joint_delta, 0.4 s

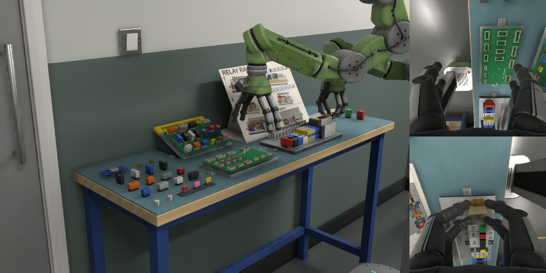R joints -38 -24 43 92 123 144 -18, 330 -3 88, 0 -1 -100, -100 2 0, 23, tips 18 -20 146, 18 20 146, -18 19 146, -18 -19 146. L joints 58 -23 71 66 119 150 -122, 279 519 163, 0 0 -100, 100 -4 0, 126, tips 18 74 147, 18 -74 147, -18 -74 147, -18 74 147. Torso joints 831. Base. Camera -622 1595 545, 69 -66 -29, -69 -72 -1

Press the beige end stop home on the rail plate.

R498500495504504491503495t500501500i500498501m500499501r500502501 B500500500
